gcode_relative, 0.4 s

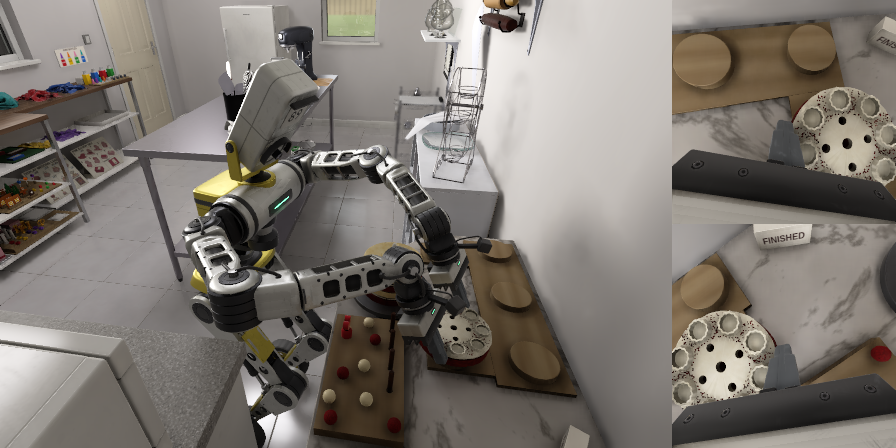R 597 -228 82, 47 -7 -88, -14 -99 1, 0. L 620 -62 82, 46 -5 -88, -12 -99 -1, 0. Base. Camera 602 -732 676, -35 77 -53, 91 41 0

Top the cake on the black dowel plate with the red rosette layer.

T1 G91 G1 X0.1 Y0.1 Z6.9 A0.0 B0.0 C0.0 S0.3
T2 G91 G1 X-0.1 Y-0.2 Z6.7 A0.0 B0.0 C0.0 S1.4
